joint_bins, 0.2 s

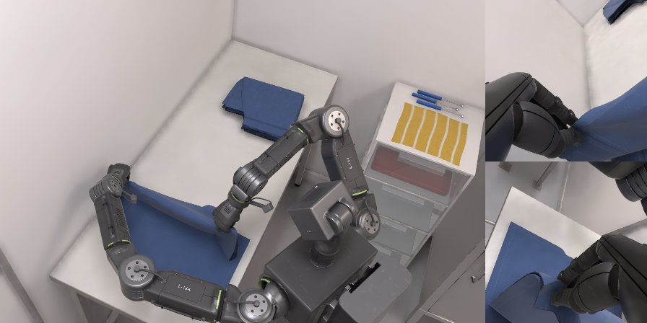R joints 132 15 -96 115 121 -56 5, 314 83 1046, 11 -23 -97, 2 97 -23, 0, tips 12 32 105, 18 45 106, 3 45 106, -12 39 103, -24 40 92. L joints 92 39 -92 60 124 -41 -46, 707 187 948, 27 -20 -94, -59 74 -33, 1, tips 13 -30 104, 19 -44 106, 3 -43 106, -11 -38 102, -23 -40 92. Torso joints 618. Base. Camera -203 638 2268, 43 -47 -77, -67 -74 9

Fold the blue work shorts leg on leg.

129 109 124 125 120 134 141 0 128 128 128 128 128 128 128 128 128 128 128 128 128 128 128 120 134 134 130 132 128 119 0 128 128 128 128 128 128 128 128 128 128 128 128 128 128 128 128 128 128 128
